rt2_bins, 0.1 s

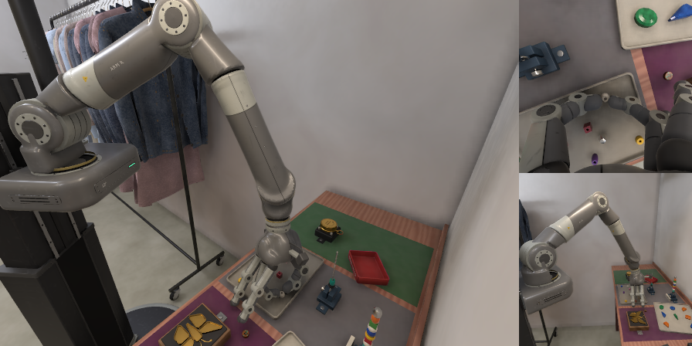R 615 -113 897, 7 -26 -96, -87 -49 7, 9, tips 0 -18 158, 30 116 164, 0 14 160, -30 113 166. Base. Camera 588 -534 1431, -6 90 -42, 100 6 0

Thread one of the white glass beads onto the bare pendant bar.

0 129 128 137 128 128 129 255 128 128 128 128 127 129 128 128 128 128 128 128 128 128 128
